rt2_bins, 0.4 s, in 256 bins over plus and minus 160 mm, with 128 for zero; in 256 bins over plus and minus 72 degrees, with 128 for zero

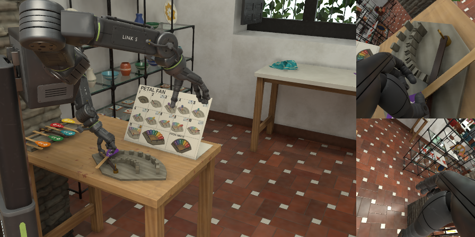R 336 -451 1299, 0 0 -100, 100 0 0, 81, tips 13 -10 103, 18 89 104, 3 90 105, -11 90 102, -24 88 86. L 305 135 890, 0 -2 -100, -70 71 -1, 10, tips 15 -23 91, 14 -55 92, 5 -36 62, -8 -34 55, -18 -33 50. Base. Camera -235 -1300 1639, 50 79 -36, 85 -53 2

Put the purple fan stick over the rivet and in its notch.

0 128 128 128 128 128 128 0 128 128 128 128 128 128 128 128 128 128 128 128 128 128 128 129 128 118 127 130 127 224 128 128 128 128 128 128 128 128 128 128 128 128 128 128 128 128 128 128
